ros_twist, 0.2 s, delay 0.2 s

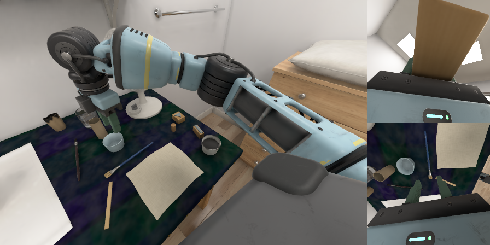R 572 -33 963, 1 3 -100, -94 -33 -2, 40. L 450 285 1219, -2 -29 96, -83 54 15, 50. Base. Head -34 43. Camera 204 -47 1249, 60 -41 -68, -56 -83 0

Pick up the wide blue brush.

right_twist: {linear: {x: 0.006, y: 0.010, z: -0.194}, angular: {x: 0.01, y: 0.01, z: -0.06}}
right_gripper: {position: 0.040}
left_twist: {linear: {x: 0.000, y: 0.000, z: 0.000}, angular: {x: 0.00, y: 0.00, z: 0.00}}
left_gripper: {position: 0.040}
cmd_vel: {linear: {x: 0.000, y: 0.000}, angular: {z: 0.00}}
head: {pan: 0.00, tilt: 0.00}
